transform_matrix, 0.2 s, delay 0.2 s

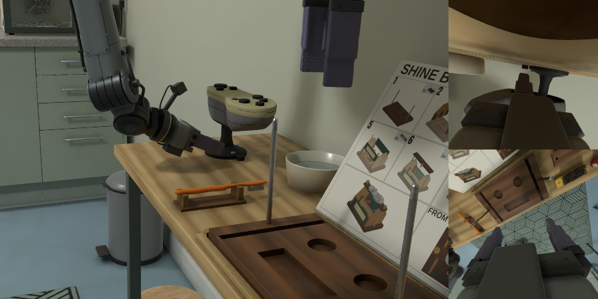R 299 -179 291, 0 0 -100, 0 -100 0, 94. L 230 378 36, 87 29 -41, -32 95 0, 0. Base. Camera 137 -757 367, 9 96 -28, 100 -8 4
right matrix: 1.000 0.000 0.000 0.299 0.000 -1.000 0.000 -0.179 0.000 0.000 -1.000 0.291; gripper: 0.094
left matrix: -0.384 -0.323 0.865 0.230 -0.134 0.947 0.294 0.378 -0.914 -0.003 -0.407 0.036; gripper: 0.000
base: 0.000 0.000 0.000

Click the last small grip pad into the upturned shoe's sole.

left matrix: -0.344 -0.315 0.885 0.258 -0.113 0.949 0.294 0.390 -0.932 0.001 -0.362 0.034
